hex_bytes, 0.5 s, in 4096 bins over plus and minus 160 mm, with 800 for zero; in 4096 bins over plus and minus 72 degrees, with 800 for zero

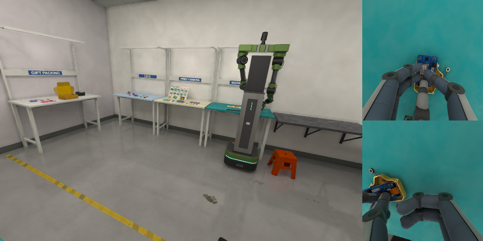R 1310 557 2392, -23 97 2, 92 22 -31, 38, tips 0 -76 145, 12 -22 97, -12 -22 97. L 1219 533 2413, -23 97 2, 11 1 99, 3, tips 0 10 146, 12 -10 147, -12 -10 147. Base. Camera 1369, 2 31 95, 100 -5 0

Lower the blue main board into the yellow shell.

80F83F810800800800B5B800800800800800800800800800800800800800800800FEE800800800800800800800800800800800800
